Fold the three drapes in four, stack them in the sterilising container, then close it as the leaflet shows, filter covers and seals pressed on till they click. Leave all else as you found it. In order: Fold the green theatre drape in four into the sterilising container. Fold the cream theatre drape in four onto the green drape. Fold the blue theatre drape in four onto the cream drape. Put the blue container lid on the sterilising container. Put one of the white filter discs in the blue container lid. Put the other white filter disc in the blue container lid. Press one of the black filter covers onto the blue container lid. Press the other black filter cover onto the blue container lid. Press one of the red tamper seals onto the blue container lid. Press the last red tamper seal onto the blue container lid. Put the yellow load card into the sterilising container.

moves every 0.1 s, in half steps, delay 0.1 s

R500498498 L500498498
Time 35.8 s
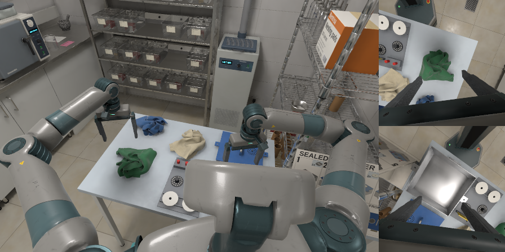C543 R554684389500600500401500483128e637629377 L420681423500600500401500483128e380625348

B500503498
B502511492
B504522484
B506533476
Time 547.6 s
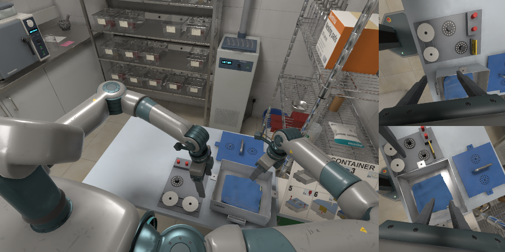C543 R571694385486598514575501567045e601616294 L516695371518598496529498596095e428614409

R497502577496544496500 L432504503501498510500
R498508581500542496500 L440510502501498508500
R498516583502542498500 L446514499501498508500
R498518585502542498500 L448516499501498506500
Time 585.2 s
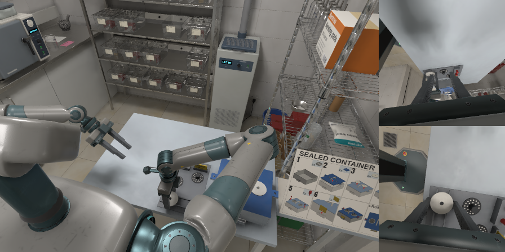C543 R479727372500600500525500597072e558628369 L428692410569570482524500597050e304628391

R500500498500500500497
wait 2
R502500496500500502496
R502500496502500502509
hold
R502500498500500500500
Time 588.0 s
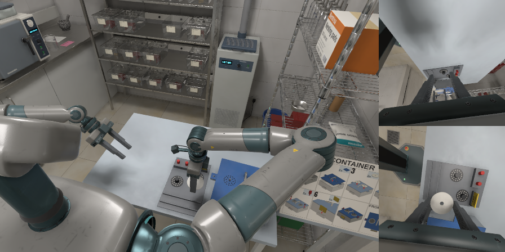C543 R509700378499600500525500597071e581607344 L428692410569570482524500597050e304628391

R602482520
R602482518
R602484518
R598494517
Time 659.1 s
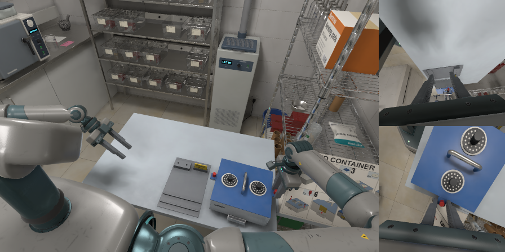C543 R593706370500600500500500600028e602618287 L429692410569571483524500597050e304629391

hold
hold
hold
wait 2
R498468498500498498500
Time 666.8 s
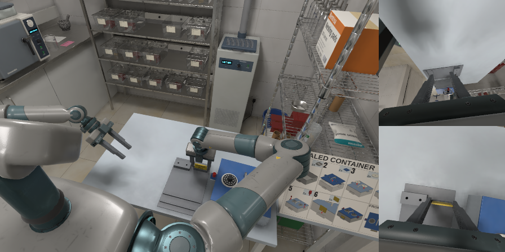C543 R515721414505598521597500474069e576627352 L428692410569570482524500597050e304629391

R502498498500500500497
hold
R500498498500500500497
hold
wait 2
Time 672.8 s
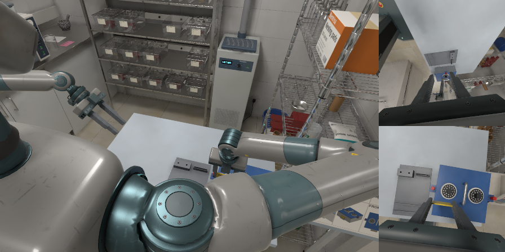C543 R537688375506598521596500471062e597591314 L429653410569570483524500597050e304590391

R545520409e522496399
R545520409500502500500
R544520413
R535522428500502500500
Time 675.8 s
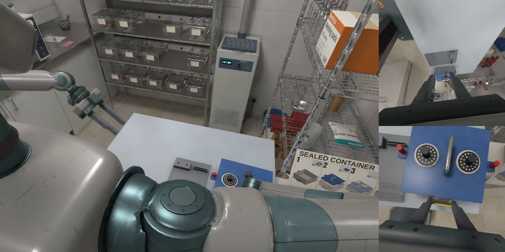C543 R550712348506598520595500470062e600598289 L429653410569571483524500597050e304590391

R498504502
R498508504
R501510506
R500510504
R498510502
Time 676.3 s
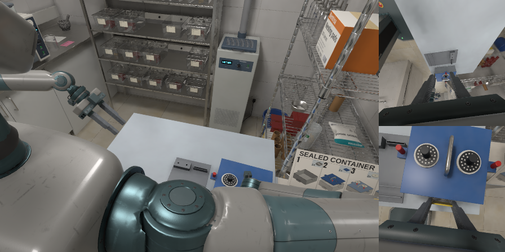C543 R550713349506598520595500469062e600599291 L429653410569571483524500597050e305590391

R498510500
R498512498
R500512498
R500512498
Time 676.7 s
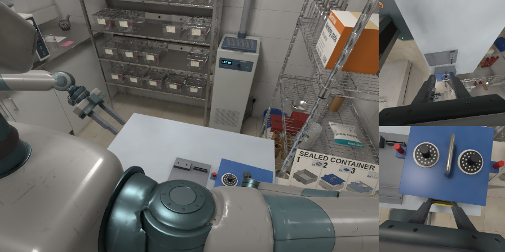C543 R550715350506598520595501470062e600600292 L429653410569571483524500597050e305590391

R500510498
R500510498
R498508498
hold
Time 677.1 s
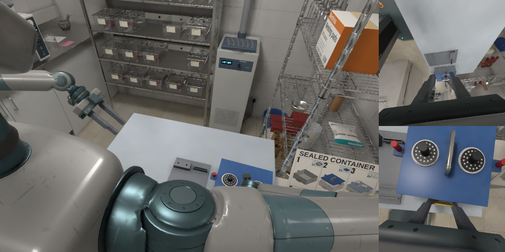C543 R551717350506598520595500470062e600601292 L429653410569571483524500597050e304590391

hold
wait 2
R500500498
R500502498
R500504498
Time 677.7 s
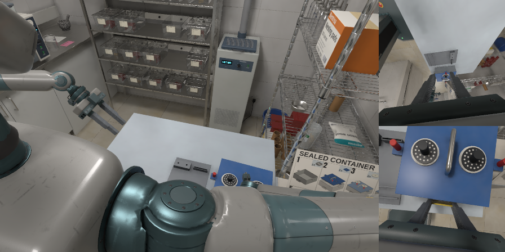C543 R550718350506598520595500470062e599602293 L429653410569571483524500597050e304590391

R500506498
R500506498
R500506498
R500504498
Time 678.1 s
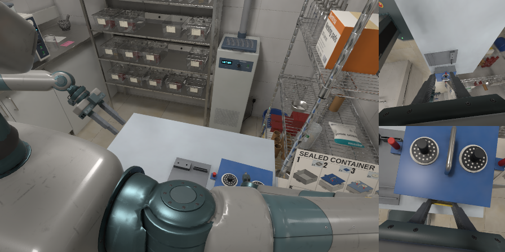C543 R551719349506598520595500470062e599602293 L429653410569571483524500597050e304590391

R500498498
hold
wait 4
R498500498
R498502498
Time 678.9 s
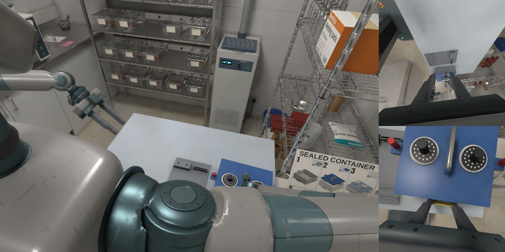C543 R551719349506598520595500470062e599602293 L429653410569571482524500597050e304590391

R498504500
R498506500
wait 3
R498504498
hold
hold
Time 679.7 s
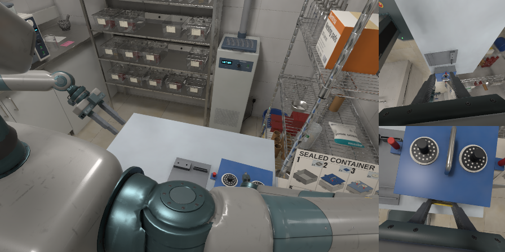C543 R551719349506598520595500469062e599602293 L429653410569570483524500597050e305590391

R498500498500500500522
R498498498
hold
hold
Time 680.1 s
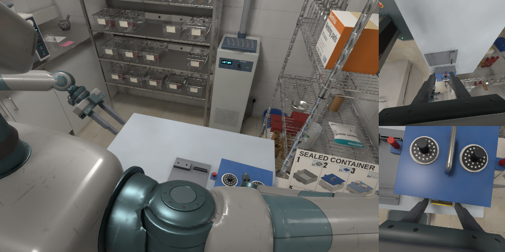C543 R550719349506598520595500469084e599603293 L429653410569571483524500597050e305590391

R500496498
hold
hold
hold
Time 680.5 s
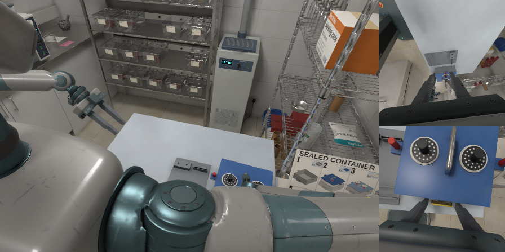C543 R550719349506598520595500470084e599602293 L429653410569571483524500597050e304590391

R500482496
R497464490
R497448486
R496444484
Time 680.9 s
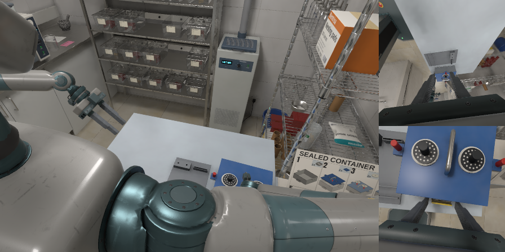C543 R550716349506598520595500470084e600601292 L429653411569571482524500597050e304590391

R496444484
R500444484
R516444480
R538444476
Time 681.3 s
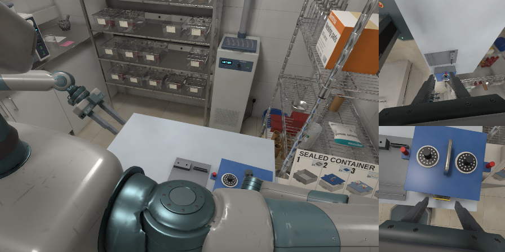C543 R550707347506598520595500469084e601597286 L429653410569570483524500597050e304590391

R556444474
R566446472
R567446469
R567446469
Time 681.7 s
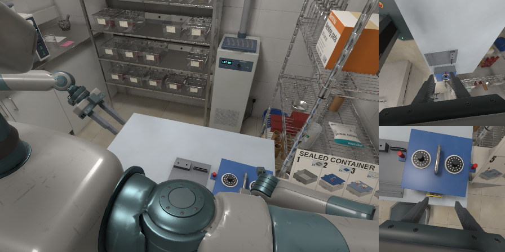C543 R559699343506598520595500469084e601591273 L429653410569570482524500597050e305590391

R570452471
R574458471
R576464471
R577466468
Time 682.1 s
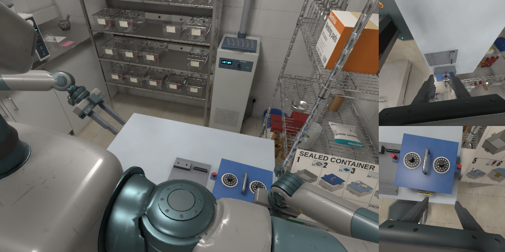C543 R570691338506598520595500470084e599587258 L429653410569570483524500597050e305590391

R577466468e477490428
R577466468e475492432
R577466468e478494438
R571468469e479494448
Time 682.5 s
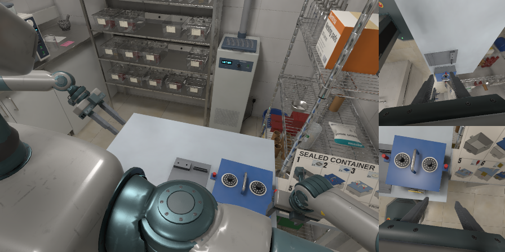C543 R583686334506598520595500470084e595584246 L429653410569571482524500597050e305590391

R552476477
R529486487
hold
hold
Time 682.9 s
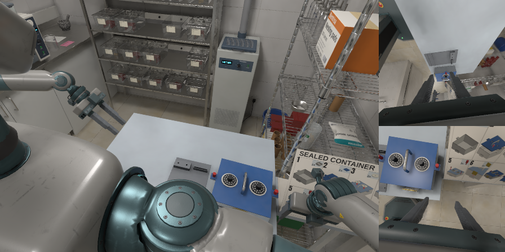C543 R591683330506598520595501470084e593583239 L429653410569571483524500597050e305590391

hold
hold
hold
hold
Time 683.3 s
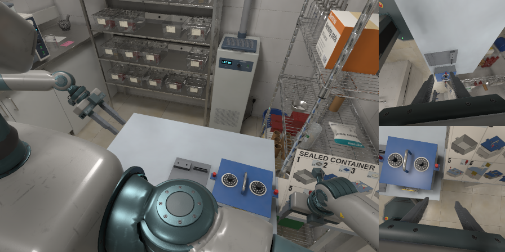C543 R591683331506598520595500469084e593583239 L429653410569571482524500597050e305590391

hold
hold
hold
hold
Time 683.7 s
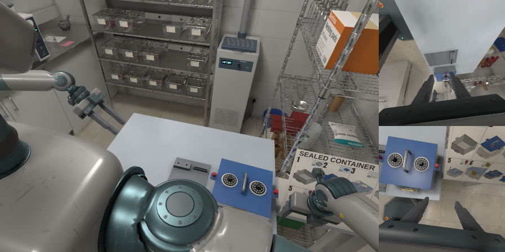C543 R591683330506598520595500469084e593583239 L429653410569571483524500597050e305590391

hold
hold
hold
hold
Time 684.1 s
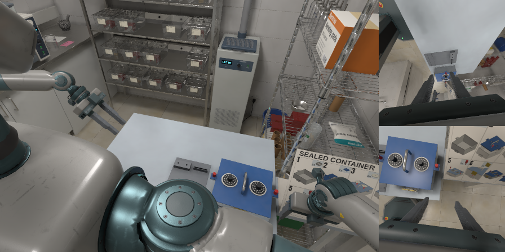C543 R591683330506598520595500469084e593583239 L429653410569571483524500597050e305590391

hold
hold
hold
hold
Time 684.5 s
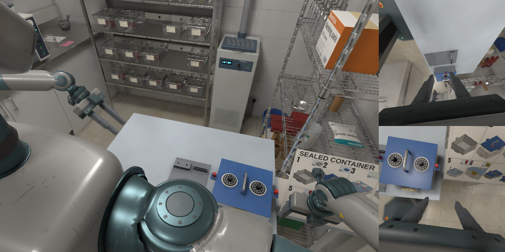C543 R591683330506598520595500469084e593583239 L429653410569571483524500597050e305590391

hold
hold
hold
hold
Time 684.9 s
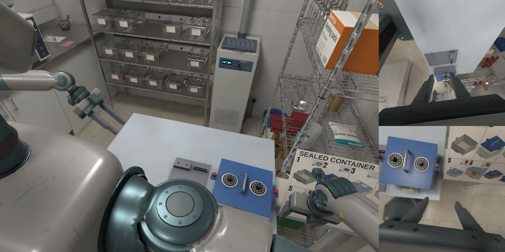C543 R591683330506598520595500469084e593583239 L429653410569571483524500597050e305590391

hold
hold
hold
hold
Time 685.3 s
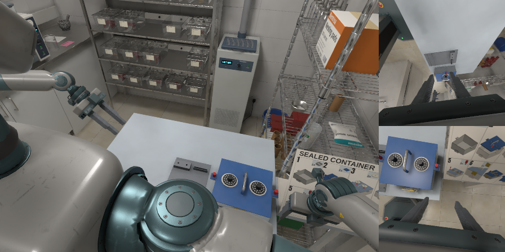C543 R591683330506598520595500469084e593583239 L429653410569571483524500597050e305590391

hold
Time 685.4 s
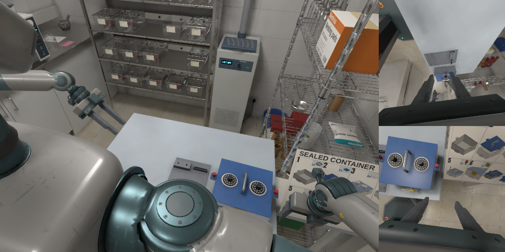C543 R591683330506598520595500469084e593583239 L429653410569571483524500597050e305590391

hold
hold
hold
hold
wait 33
done
